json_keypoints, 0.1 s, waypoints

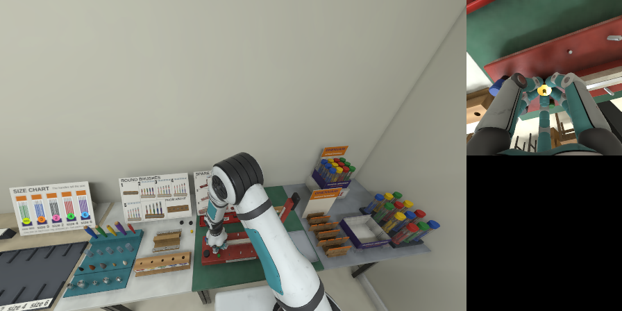R 423 213 70, 0 -2 -100, -95 -31 1, 18, tips 0 -17 146, 17 -6 146, 10 14 146, -9 13 146, -16 -5 146. Base. Camera 29 179 957, 80 -9 -60, -11 -99 0
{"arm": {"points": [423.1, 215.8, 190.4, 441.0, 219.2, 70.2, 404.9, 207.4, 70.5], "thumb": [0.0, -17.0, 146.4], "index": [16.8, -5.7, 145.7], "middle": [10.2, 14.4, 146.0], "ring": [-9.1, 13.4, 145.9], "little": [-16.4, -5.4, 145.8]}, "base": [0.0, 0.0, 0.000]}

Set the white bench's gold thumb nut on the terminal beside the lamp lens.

{"arm": {"points": [423.4, 214.2, 188.0, 434.2, 216.7, 67.9, 411.4, 209.4, 68.1], "thumb": [0.0, -13.9, 144.4], "index": [12.7, -4.7, 143.6], "middle": [7.2, 10.5, 144.0], "ring": [-6.2, 9.5, 143.9], "little": [-12.5, -4.3, 143.7]}, "base": [0.2, 0.1, -0.001]}
